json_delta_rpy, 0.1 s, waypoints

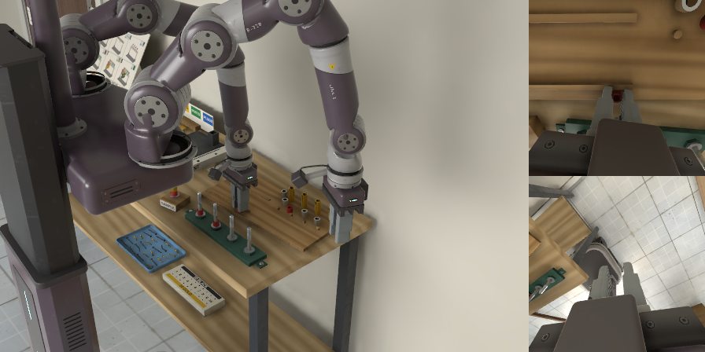R 319 -420 979, 0 1 -100, -34 -94 0, 20. L 385 28 783, 0 0 -100, -1 -100 0, 15. Base. Camera -435 -1180 1749, 51 69 -52, 80 -60 0

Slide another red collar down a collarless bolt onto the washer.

{"right": {"position": {"x": 0.5, "y": -0.6, "z": 0.0}}, "left": {"position": {"x": -11.8, "y": -16.0, "z": 59.5}, "rotation": {"roll": 0.1, "pitch": 0.0, "yaw": -0.1}, "grip": 0.00}, "base": {"forward": 0.6, "left": -0.4, "turn_left": 0.0}}
